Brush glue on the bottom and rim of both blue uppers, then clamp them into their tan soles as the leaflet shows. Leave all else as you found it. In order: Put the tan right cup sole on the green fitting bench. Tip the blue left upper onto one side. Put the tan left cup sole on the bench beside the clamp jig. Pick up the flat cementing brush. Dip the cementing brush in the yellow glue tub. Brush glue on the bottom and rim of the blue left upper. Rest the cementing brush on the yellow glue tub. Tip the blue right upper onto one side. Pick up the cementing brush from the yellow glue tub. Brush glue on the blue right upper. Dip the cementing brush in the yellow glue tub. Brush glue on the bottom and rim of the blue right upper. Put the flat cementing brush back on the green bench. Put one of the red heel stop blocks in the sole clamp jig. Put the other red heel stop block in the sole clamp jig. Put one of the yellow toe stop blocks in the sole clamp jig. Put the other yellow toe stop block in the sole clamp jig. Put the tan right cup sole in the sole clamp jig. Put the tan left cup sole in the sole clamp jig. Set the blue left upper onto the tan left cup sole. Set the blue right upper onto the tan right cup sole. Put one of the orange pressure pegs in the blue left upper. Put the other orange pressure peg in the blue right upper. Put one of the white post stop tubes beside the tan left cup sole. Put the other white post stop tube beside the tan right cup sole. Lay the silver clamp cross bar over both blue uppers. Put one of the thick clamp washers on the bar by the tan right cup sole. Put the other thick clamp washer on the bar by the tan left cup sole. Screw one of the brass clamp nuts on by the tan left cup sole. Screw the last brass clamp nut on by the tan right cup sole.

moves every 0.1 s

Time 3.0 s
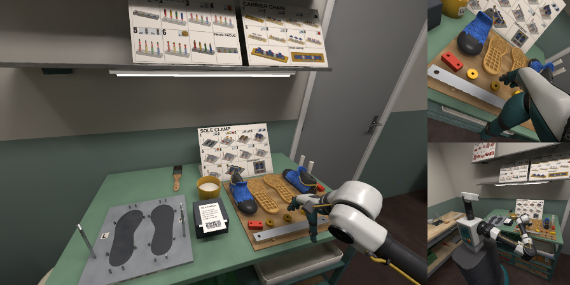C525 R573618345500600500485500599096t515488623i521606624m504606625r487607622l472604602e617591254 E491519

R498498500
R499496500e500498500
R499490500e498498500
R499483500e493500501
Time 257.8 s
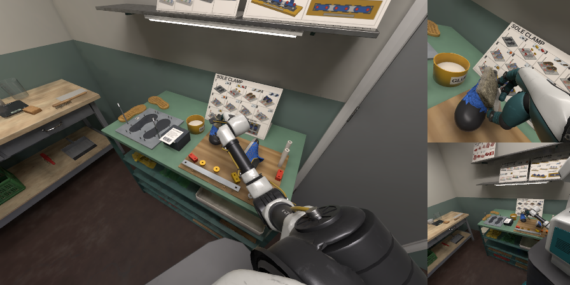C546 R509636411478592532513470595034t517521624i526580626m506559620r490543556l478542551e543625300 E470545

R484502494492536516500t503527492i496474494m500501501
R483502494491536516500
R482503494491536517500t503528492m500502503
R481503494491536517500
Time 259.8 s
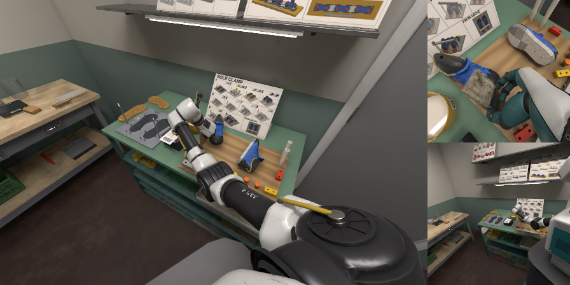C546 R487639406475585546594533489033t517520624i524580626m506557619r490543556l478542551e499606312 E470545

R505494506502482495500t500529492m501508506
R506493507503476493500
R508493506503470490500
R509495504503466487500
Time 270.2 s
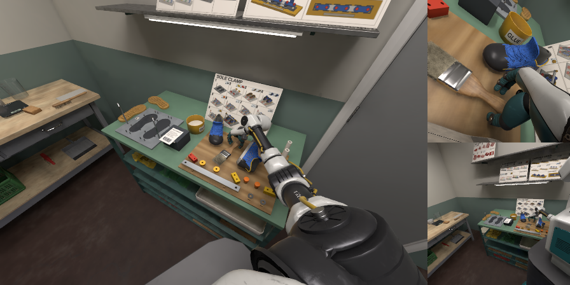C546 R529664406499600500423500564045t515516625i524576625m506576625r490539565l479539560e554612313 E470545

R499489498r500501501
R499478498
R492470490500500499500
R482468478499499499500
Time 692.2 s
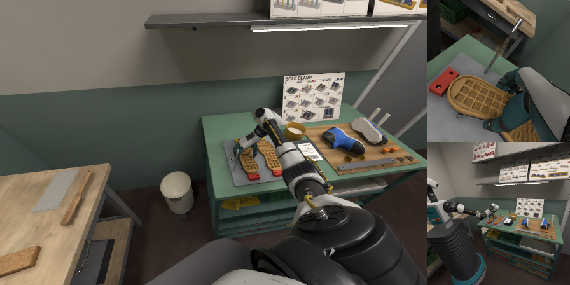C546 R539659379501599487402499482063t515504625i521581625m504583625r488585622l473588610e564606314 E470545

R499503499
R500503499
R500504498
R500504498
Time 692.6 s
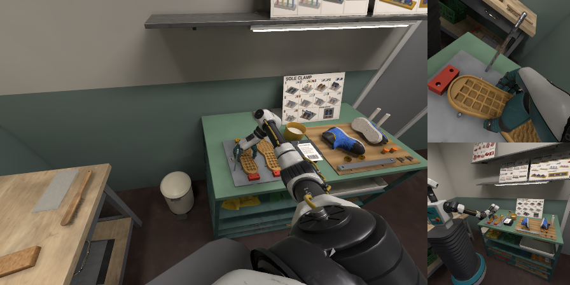C546 R539662379501599487402499482063t515504625i521581625m504583625r488585622l473588610e563607314 E470545

R499503498
R499501499
hold
hold
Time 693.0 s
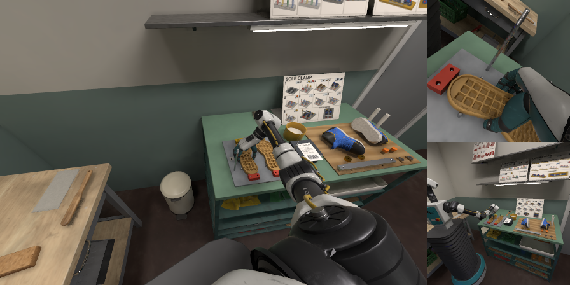C546 R539663379502599487402499482063t515504625i521581625m504583625r488585622l473588610e562607315 E470545

R500498499500500500500
hold
hold
hold
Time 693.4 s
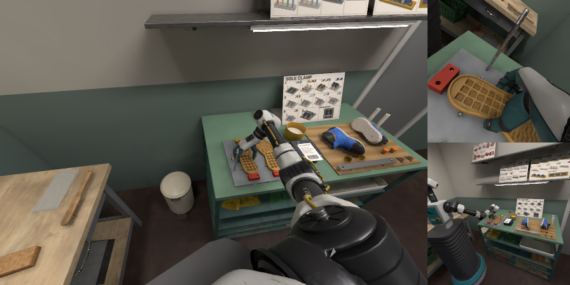C546 R539662379502599487402500482063t516504625i521581625m504583625r488585622l473588610e562607315 E470545

hold
hold
hold
hold
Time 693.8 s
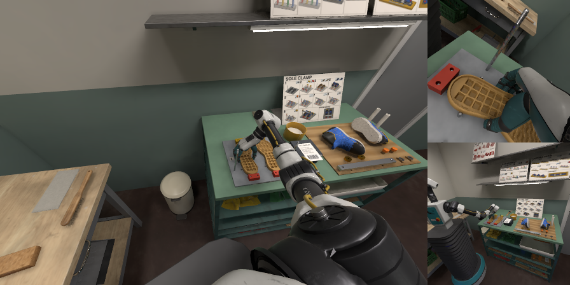C546 R539662379502599487402500482063t516504625i521581625m504583625r488585622l473588610e562607315 E470545

Rt499529497i500485498r500496500
Rt499514500i500493500m500496500r500498500
R499499498t500499500i500501500m500501500r500501500l500501500
R499499498500500501500t500498500i500502500m500502500r500502500l500502499
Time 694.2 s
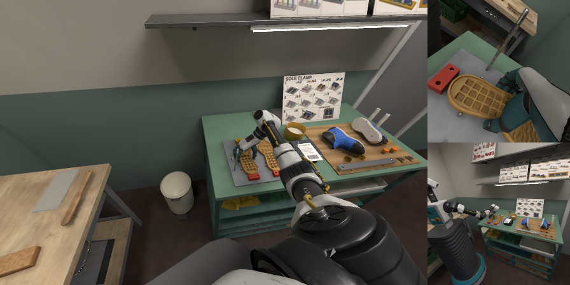C546 R539663379502599487402500482066t516502625i521582625m504584626r488586622l473588610e562607315 E470545

Rt500496500i500504500m500504500r500504500l500504499
R500499498t500494500i500513500m500511500r500508500l500506498
Rt500494500i500511500m500509500
Rt500499500l500503499
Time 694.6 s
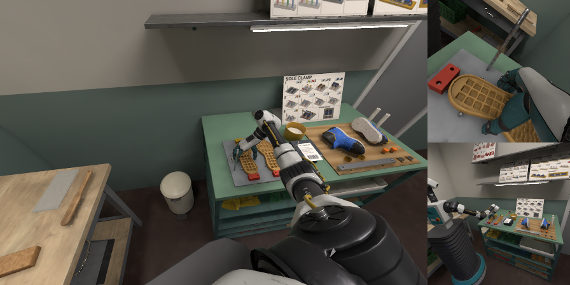C546 R539663379501599486402499482083t515495625i521594626m504593626r488593622l473594607e562607314 E470545

Rt500504500m500504500
hold
Rm500501500l499501500
R499497499
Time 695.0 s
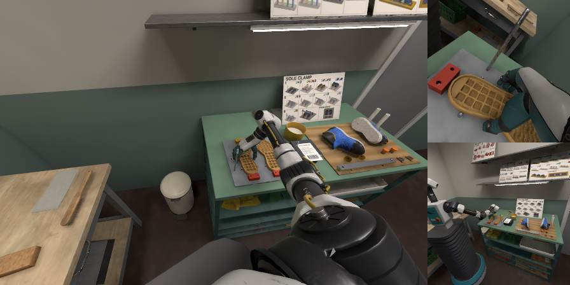C546 R539663379501599487402499482080t516500625i522594625m504595626r488594622l472595607e562607314 E470545

hold
R499493498
R499486498m500499500
R500481498
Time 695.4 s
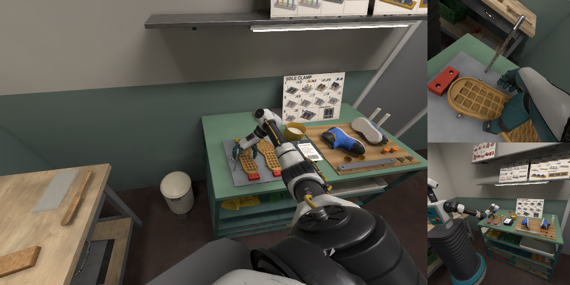C546 R538659379501599487402499482080t516500625i522594625m504594626r488594622l472594607e564606314 E470545

R500480498
R500484498
hold
hold
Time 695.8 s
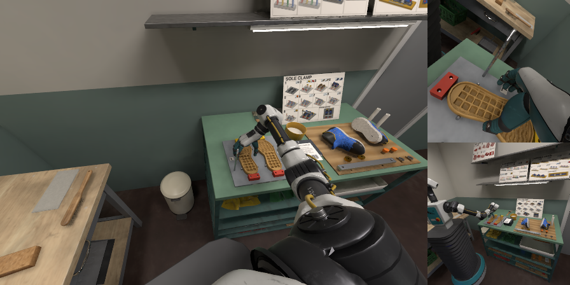C546 R539655379501599487402499482079t516500625i522594625m504594626r488594622l472594607e566605314 E470545

hold
hold
R500497499
R500492499e500493501
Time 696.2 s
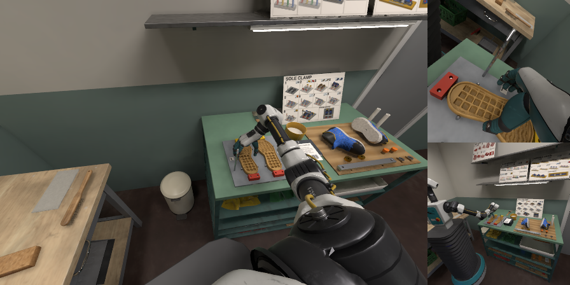C546 R539655379501599486402499482079t516500625i522594625m504594626r488594622l472594607e566605314 E470545

R500483499e500485500
R499477499e500479500
R499477498e499478500
R499482498e498480500
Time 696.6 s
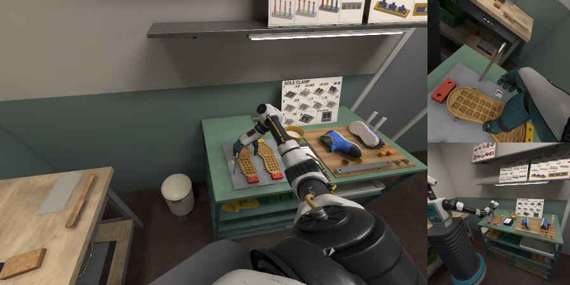C545 R538653380501599487402499482079t516500625i522594625m504594626r488594622l472594607e566606315 E470545

Re497487500
hold
hold
hold
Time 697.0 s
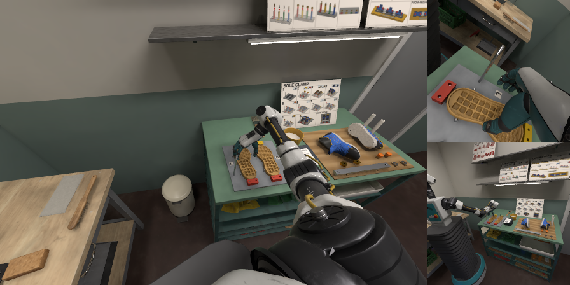C545 R538655380501599487402499482079t516500625i522594625m504594626r488594622l472594607e565605315 E470545

hold
hold
R501496499499505499500
R502495500496511498500
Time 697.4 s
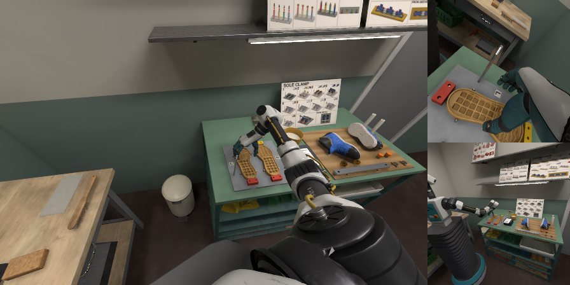C545 R539655380501599485401499487079t516500625i522594625m504594626r488594622l472594607e566605315 E470545

R504494501494518497500
R505493502492523497500
R506492503489529496500
R507491503487534496500
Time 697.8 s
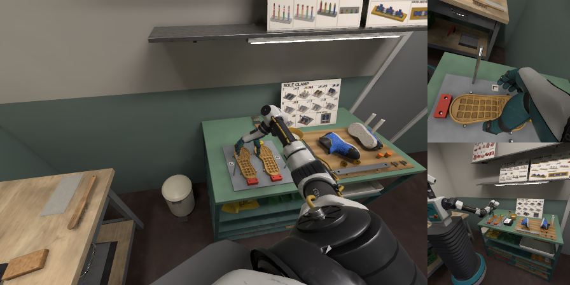C545 R541653381499596471403505523079t516500625i522594625m504594626r488594622l472594607e570604313 E470545

R508490503487536495500
R509490503487536495500
R509491503487536495500
R509491503487537496500
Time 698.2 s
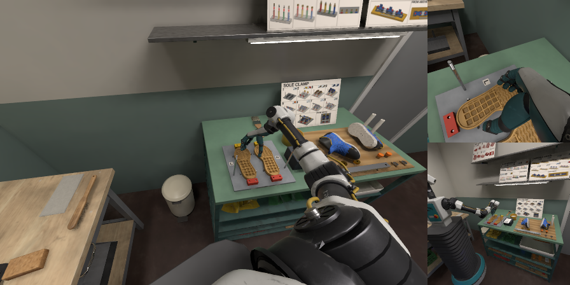C545 R544649382486589457428520566079t516500625i522594625m504594626r488594622l472594607e578601309 E470545

R509491503487537496500
R509491503487537495500
R509491502487537495500
R509491502487537496500
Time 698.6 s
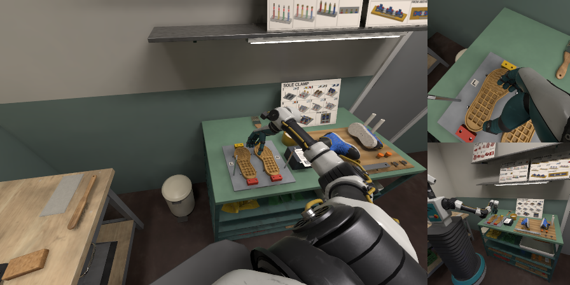C545 R547646384467582454472539588079t516500625i522594625m504594626r488594622l472594607e585597305 E470545

R510490502487537497500
R509490501488537497500
R509491500488536496500
R509491500488535497500
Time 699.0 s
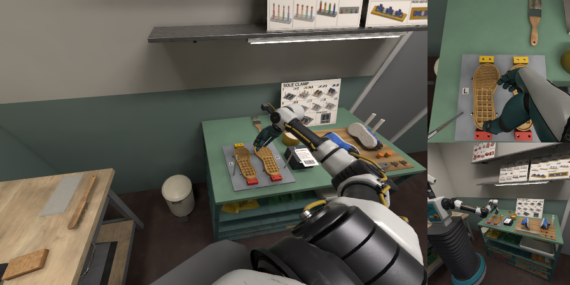C545 R551642385449577462520554582079t516500625i522594625m504594626r488594622l472594607e591592303 E470545

R508492500490531497500
R506493499492527498500
R504494499494520498500
R503495499496514499500
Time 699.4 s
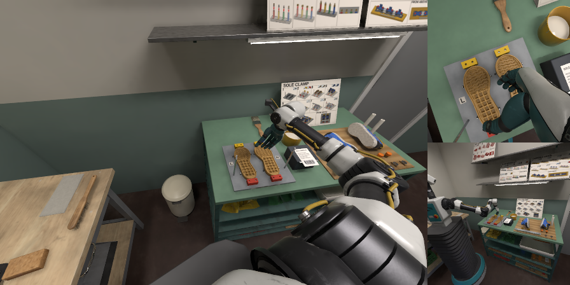C545 R553640385439575474548561563079t516500625i522594625m504594626r488594622l472594607e594589302 E470545

R501497499498507499500
R500498499
hold
hold
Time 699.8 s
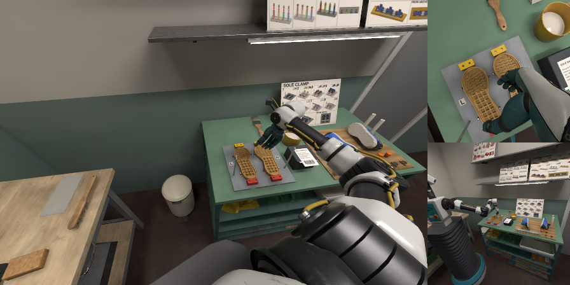C545 R554640385439575475551561561079t516500625i522594625m504594626r488594622l472594607e594589302 E470545

hold
hold
R498499499
hold
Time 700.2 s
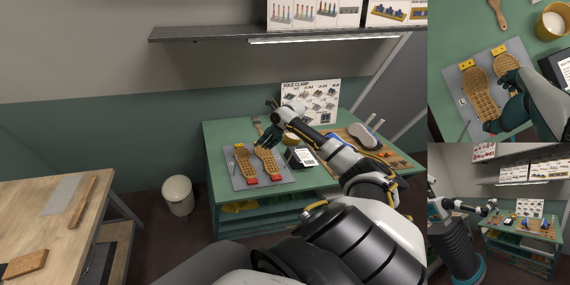C545 R553640385439575475551561561079t516500625i522594625m504594626r488594622l472594607e594589302 E470545

hold
hold
hold
B499498500
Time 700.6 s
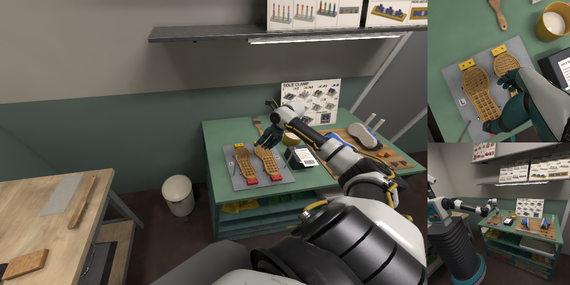C545 R553640385439575475551561561079t516500625i522594625m504594626r488594622l472594607e593589302 E470545

B498496500
B498494500
B497491500
B496489500
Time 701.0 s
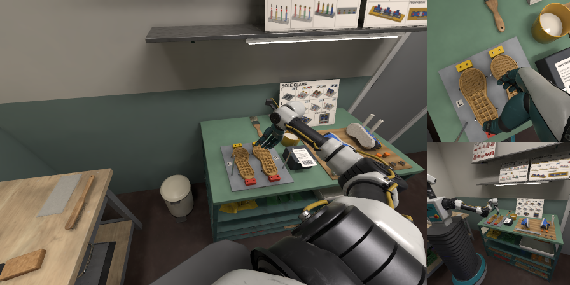C545 R554640386439575475551561561079t516500625i522594625m504594626r488594622l472594607e593589302 E470545

B495488501
B494486501
B494483500
B493481500
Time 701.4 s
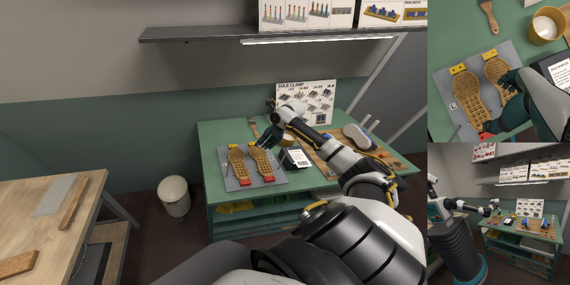C545 R554640386439575475551561561079t516500625i522594625m504594626r488594622l472594607e593589302 E470545

B492480500
B492478501
B491476501
B490474501
